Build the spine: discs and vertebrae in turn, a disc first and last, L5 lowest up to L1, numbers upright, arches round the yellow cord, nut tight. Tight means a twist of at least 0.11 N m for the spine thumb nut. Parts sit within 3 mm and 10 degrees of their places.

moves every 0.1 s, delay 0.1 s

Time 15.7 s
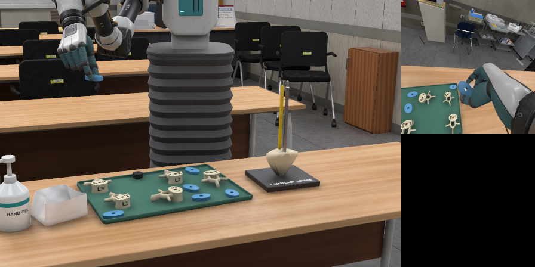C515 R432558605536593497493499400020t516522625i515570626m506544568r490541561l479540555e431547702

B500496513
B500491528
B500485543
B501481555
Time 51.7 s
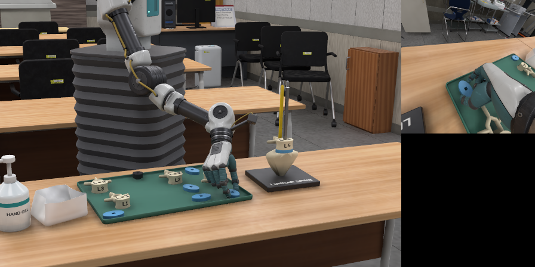C515 R523640614531593483456499410021t516521624i515571625m506544571r490540563l479539556e457577693

Rm500500497l500501498
Ri500496500m500500497r500501498
Rl500501499
Rt499505499i500495499r499501498
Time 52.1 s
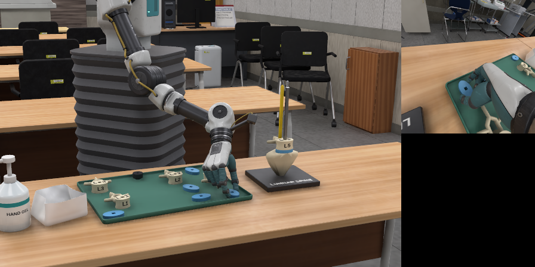C515 R523640614531593483456499410021t516521624i515572625m506544567r490541560l479540554e457577693

hold
R500492501t499506499i501495499
R500478501
R502459501499498500500i501496500
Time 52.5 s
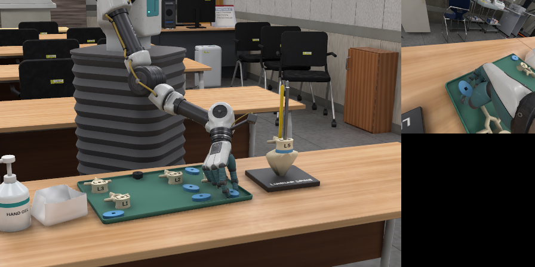C515 R523638614531594483456499410021t515522624i515571625m506544567r490541559l478541554e456578694

R506445503499494500500t501504500r500500501
R512435506500487500500m500500501
R520428508500479500500l501500501
R527425509500473500500i500496499
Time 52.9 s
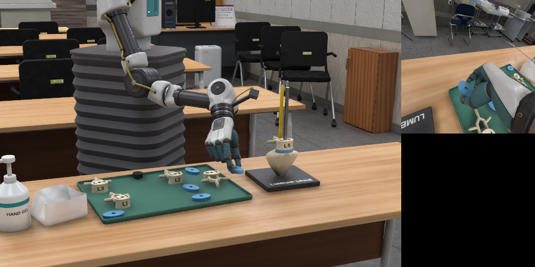C515 R527616616534593488469499405021t515522624i516571625m506544567r490541560l478540554e453579694

R531425511500469500500
R534426512500466500500
R535431513500465500500
R536434512500464500500
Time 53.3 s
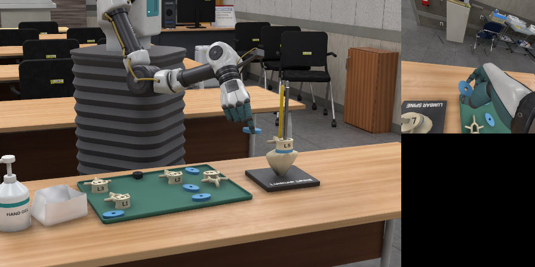C515 R539590621536593502510498401021t515521624i515571625m506544567r490541560l479541555e458575688

R536439512500464500500
R536444513500464500500
R535449513500465500500
R535457513500466500500
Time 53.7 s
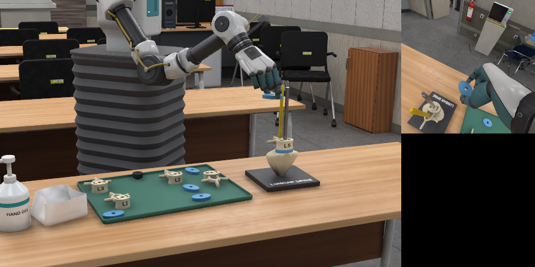C515 R552569626531593518553499415021t515522624i515571625m506544567r490541560l479541555e468564680

R535464513500466500500t501506499
R531475512500470500500i500495499
R524484509500476499500t501507499l500500499
R515493506500485499500t501506499m500500499r500500499
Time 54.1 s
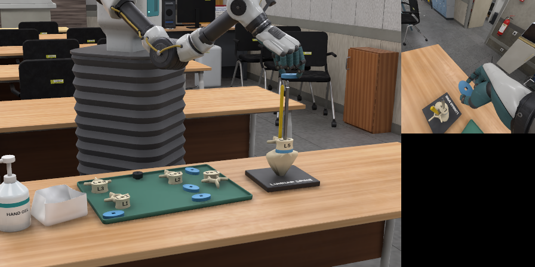C515 R564559630521593528582499442020t515522624i515571625m506544567r490541560l479541554e478551675

R506497504500493499500i501494499
R501498502t501504499i501496499
Rm500500501l501500501
Rr500500501
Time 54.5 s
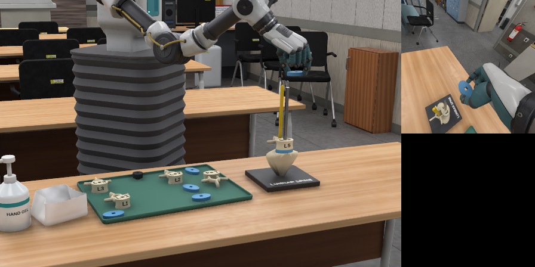C515 R566558631520593530585498448021t515522624i515572625m506544567r490541559l478541554e479549675

Ri500496500
hold
hold
hold
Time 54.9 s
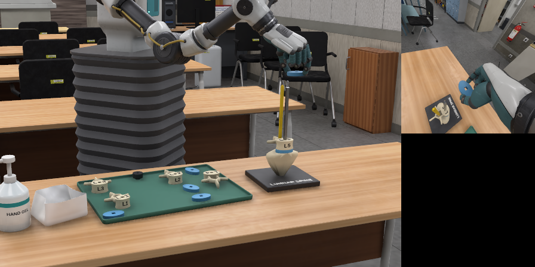C515 R566559631520593530585498447020t516522624i515572625m506544568r490541560l479540555e479549675

R499499501
hold
hold
R499499507
R497500513500501500500
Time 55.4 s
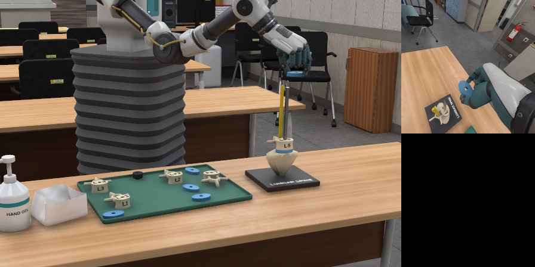C515 R566559631520593530585498447020t516522624i515572625m506544568r490541560l479540555e479550675

R495502521500503500500
R494503527500504500500
R494505530500504500500
R494506529500504500500
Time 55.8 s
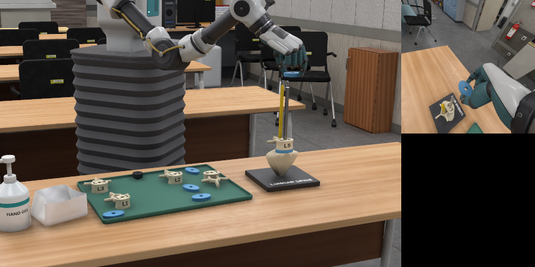C515 R564561639522593529583498444020t516522624i515572625m506544568r490541560l479540555e477557681

R495506522
R496506515
R498505507
R499506504500500501500
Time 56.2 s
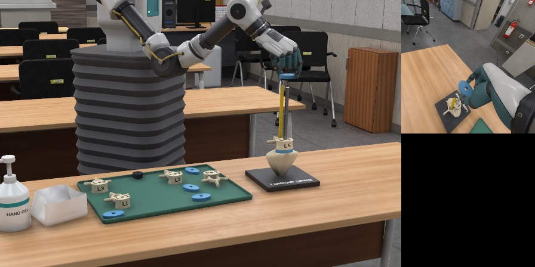C515 R562564645522593528581498442020t516522624i515572625m506544568r490541560l479540555e476561685

R500505502
R500506502
R500507501
R499508501
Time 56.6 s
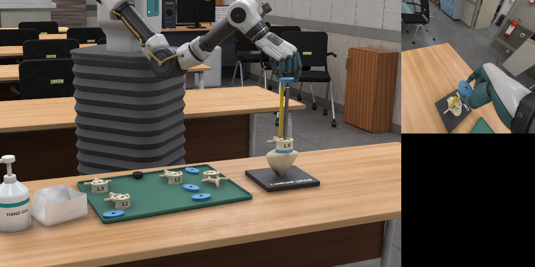C515 R562566646522593528581499442020t516522624i515572625m506544568r490541560l479540555e475562686

R499509501
R499509502
R500509502
R500507502
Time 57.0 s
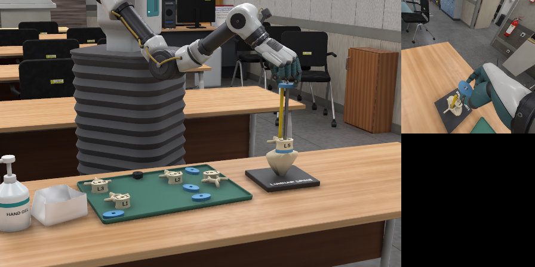C515 R562570646522593528581499442020t516522624i515572625m506544568r490541560l479540555e474564687

R500504501
Rt499504500i501495499
hold
hold
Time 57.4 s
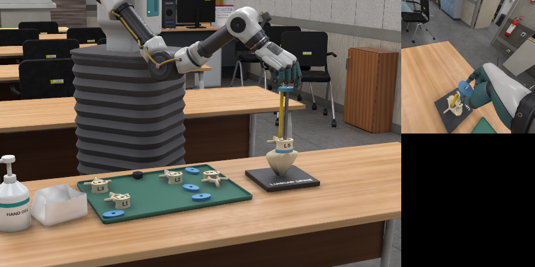C515 R562572645522593528581499442021t515522624i515571625m506544568r490541560l479540555e473564687

R499513502
R499529502
R499544502
R499547501t501505499
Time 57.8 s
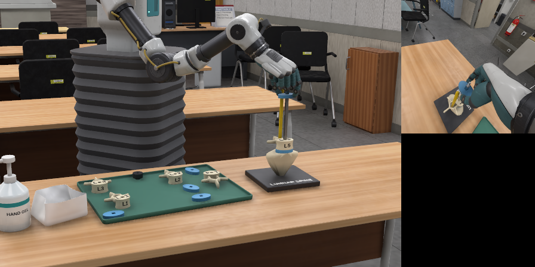C515 R562581646522593529581499442020t514522625i515571625m506544568r490541560l479540555e471567688

R499550501
R499549501
R499545502
R499539501
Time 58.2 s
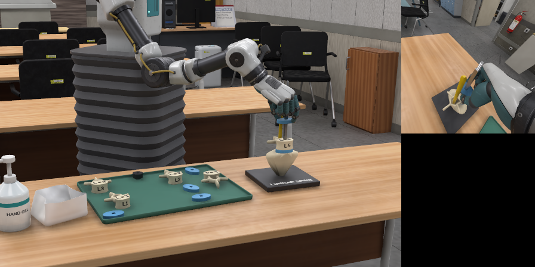C515 R562600646521593529581499442020t515522624i515572625m506544568r490541560l479540555e467571691

R499528501
R499518501t501503500i500497500
Rt500501500i500499500
R500502502t500499500i500501500
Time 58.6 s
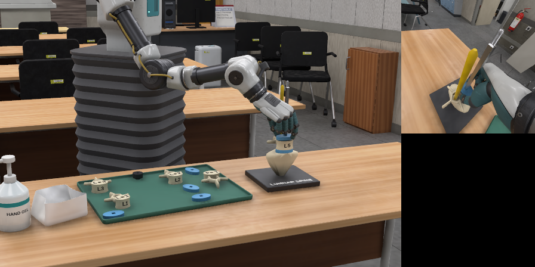C515 R562608646522593529581499442020t515522624i515572626m506544568r490541560l479540555e466572692

Rt499497500i500503500
Rt499495500i500505500
Rt500493500i500506500m500500503r500500502l500500502
Ri500504500m500500505r500498503
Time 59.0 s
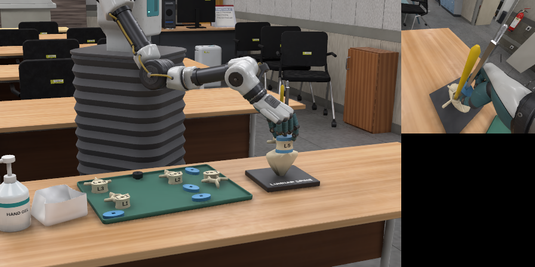C515 R562609646522593528581499442028t514517625i515577625m506544568r490541561l479540555e466572692

Rm500500505r500498503
R499498501r500499503l500500502
Rm500500502
hold
Rr500501501l500499501
hold
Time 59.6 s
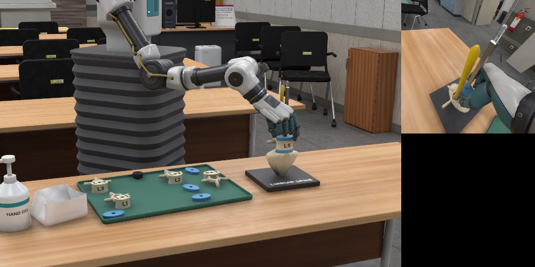C515 R562609646522593528581499442032t515514624i515579625m506543574r490540566l478540559e466572692

hold
R499485500l501499501
R498471498i500501500
R496452495
R493443493t500499500
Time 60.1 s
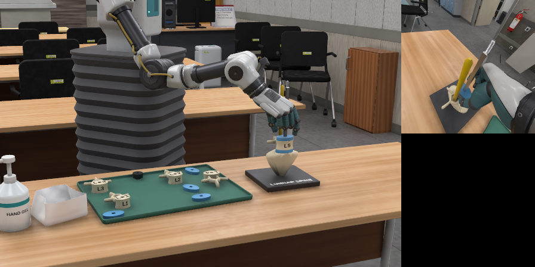C515 R561600645522593528581499442032t515514624i515580625m506543574r490540566l479539560e466571690

R492431491
R491423489i500501500
R490419488500500500500
R489422489500501500500
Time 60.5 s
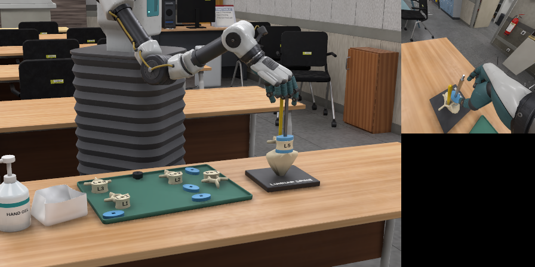C515 R558574640522593528581498441033t515514624i515580625m506543574r490540566l479539560e469565683

R486439493500508500500
R482461498500517500500t500499500
R477486503500526500500
R474502506500531500500i500501500
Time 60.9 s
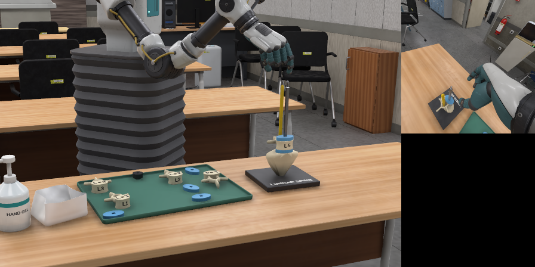C515 R553557638527593524569498428034t515513624i515580625m506543574r490541566l479539560e471563681

R473515507500534500500
R473520507500535500500t500499500
R473525507500535501500
R474527507500535501500i500501500
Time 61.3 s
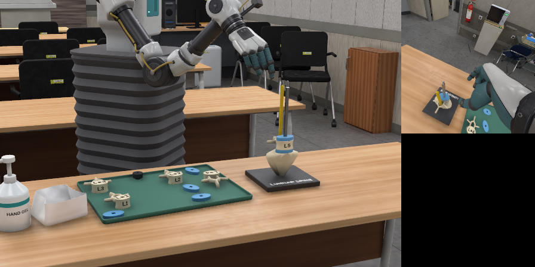C515 R543564639535593510531499405035t514512624i515581625m506543574r490541566l479539560e468571694

R474529507500535501500
R474532507499536500500t501499500
R474534507499535501500
R474537507499535501500i500501500
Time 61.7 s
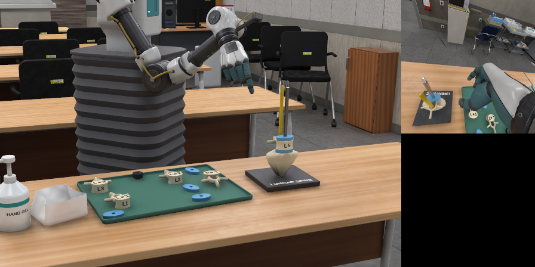C515 R533576640536593494487499401036t515512624i515582625m506543574r490540566l479539560e465577707

R474538507500535501500t500499500
R475539507500535500500
R476540507500535500500
R475543506500535500500t500499500
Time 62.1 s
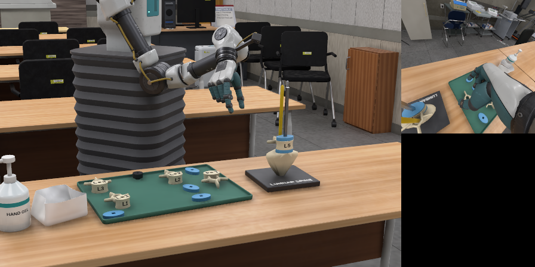C515 R524591641529593479445499417037t515511624i515583625m506543574r490541566l479539560e462579713

R475546506500535500500
R475548505500535500500
R476552505500534500500
R478553505500532500500
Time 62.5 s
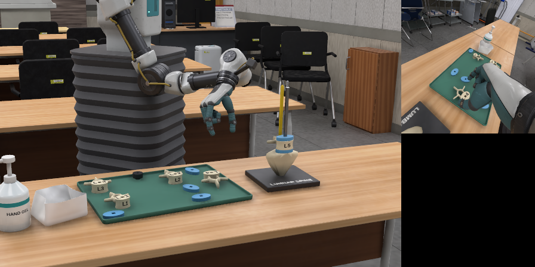C515 R514609642517593469414498449038t515510625i515583625m506543574r490540566l479539560e461580712

R483548504500525500500
R489537503500516500500
R495520502500508500500
hold
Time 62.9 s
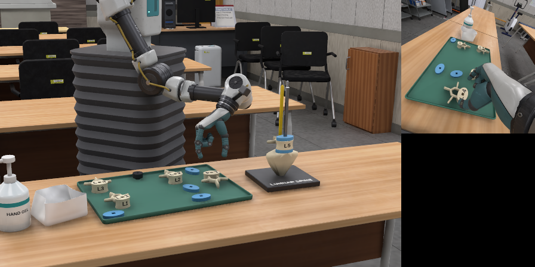C515 R509625643508593465404498471038t515510625i515583625m506543574r490541566l479539560e462579710

hold
hold
R499499501
R499501501
R500510501
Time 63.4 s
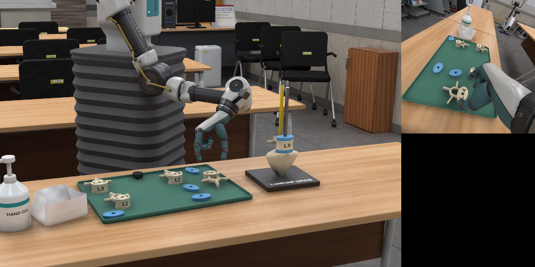C515 R509625643508593465404498472038t515510625i515583625m506543574r490540566l479539560e462579710

R500519502
R500524501
R500523501
R500519501
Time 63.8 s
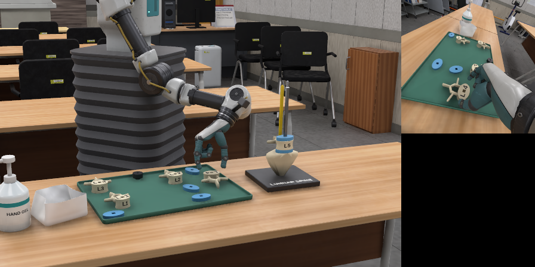C515 R509633643508594465404498472038t515510625i515583625m506543574r490541566l479539560e463578709

R500514501
R500507501
hold
hold
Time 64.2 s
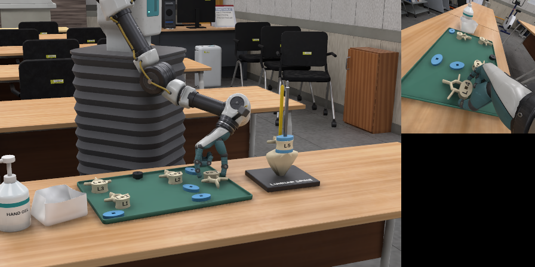C515 R509638643508593465404498472038t515510625i515583625m506543574r490541566l479539560e464578709

Rt500506500i500494500
Rt500512500i500488500
hold
Rt500503500i501497500
Rt500506499i501493499m500500497r500500498l500501498
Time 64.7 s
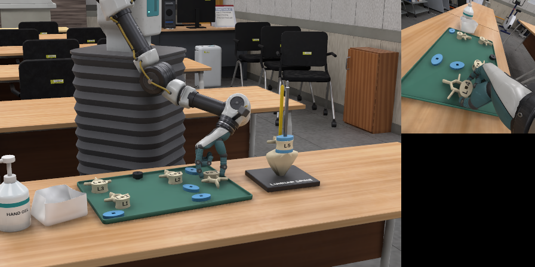C515 R509638643508593465404498472030t515515625i515578626m506543574r490541566l479539560e464578709

Rt500510498i501489498r500500497l501500497
Rt501510498m500500497r500500497l501500497
Rt501513498i501487498m500500497r500500497l501500497
Rt501514498i501488498m500500497r500500497
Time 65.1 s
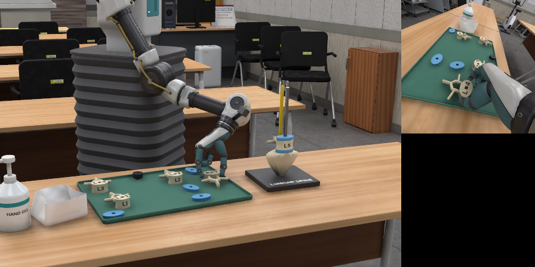C515 R509638643508594466404498472030t515515624i515576625m506544571r490540563l479539557e464578709

Rm500500497r500500497l500500498
Rm500500497r500500497l500500498
hold
Rt501513498m500500497r500501497l500501498
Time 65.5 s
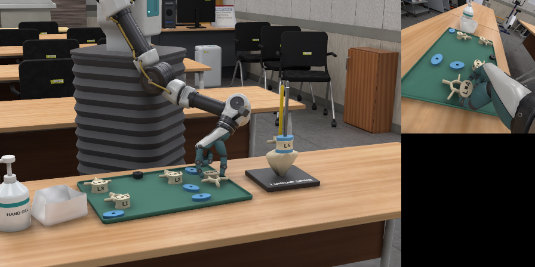C515 R509638643508594465404498472029t515515624i515576625m506544566r490540559l479539553e464578709

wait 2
Rm500501498r499501499l500501499
R500498501
hold
Rr500502499l500501499
hold
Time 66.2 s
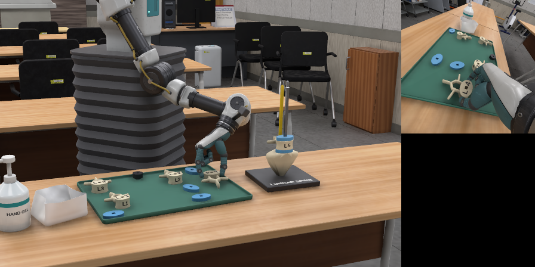C515 R509638643508593465404498472030t515516624i515576625m506545563r490543556l478542551e464578709

R500490501
R500476501
R500460499499496499500
R500449496499488500500
R499444492500478500500
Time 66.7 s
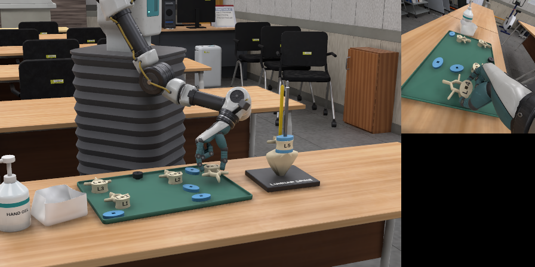C515 R509628643510593465405499469030t515516624i515576625m506545563r490543556l478542551e461579710

R500445488500471500500
R500449485500467500500
R501453484499465500500
R502457485499464501500
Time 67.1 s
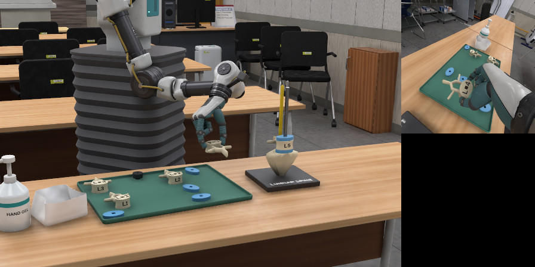C515 R510609638522593472422499437030t515516624i515576625m506545563r490543556l478542551e453583710

R502459484499464500500
R502461485499464500500
R502462484500464500500
R502464485500465501500
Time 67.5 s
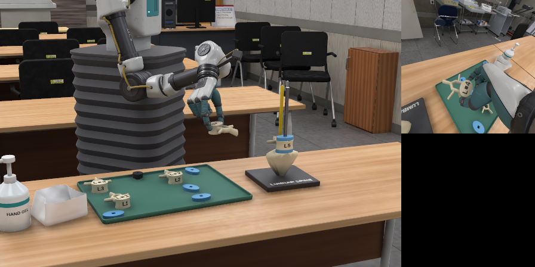C515 R511595633532593484458499409030t515516624i515577625m506545563r490543556l478542551e444584702

R502465484500465500500
R503467484500465500500
R503468484500464500500
R504469484500464500500
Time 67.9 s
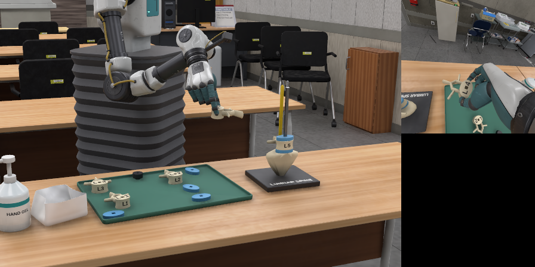C515 R513583627536593500503499400030t515516624i515577625m506545563r490543556l478542551e432579682

R503470485500465500500
R504471485500465500500
R504472485500465500500
R504475484501465500500
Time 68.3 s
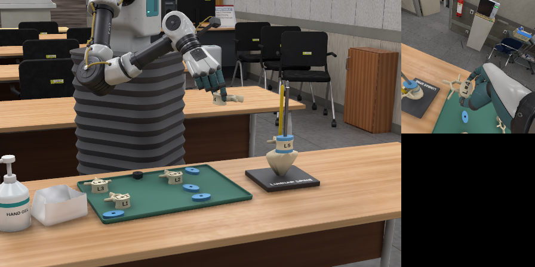C515 R514572621532594515547498412030t515516624i515577625m506545563r490543556l478542551e418562659

R504475483501465499500
R505477483501465499500
R505479483501466499500
R505481483500466500500
